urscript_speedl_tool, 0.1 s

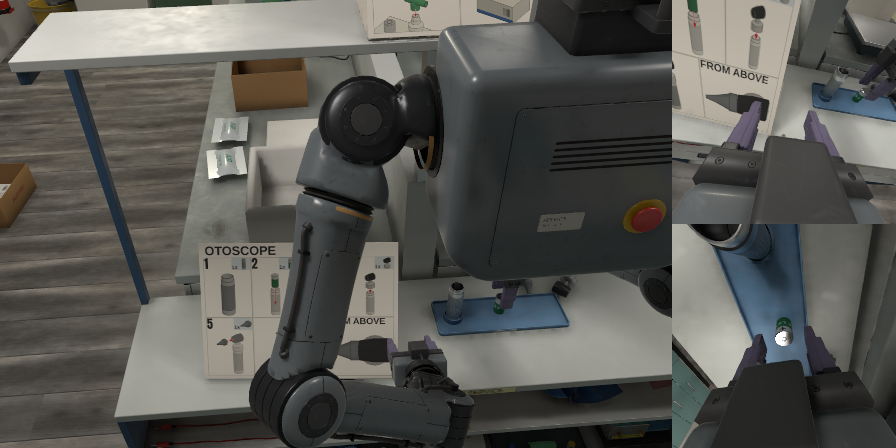R 368 1014 981, 0 100 0, -7 0 100, 55. L 125 934 765, -7 44 89, 100 0 8, 63. Base. Camera 1077, -1 63 78, 100 2 0

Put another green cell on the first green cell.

speedl(in_tool([0.005, 0.003, 0.033, 0.00, 0.00, 0.00]), a=5) # right
rq_move(105) # right
speedl(in_tool([0.000, 0.000, 0.000, 0.00, 0.00, 0.00]), a=5) # left
rq_move(83) # left
set_base([0.000, 0.000, 0.00])
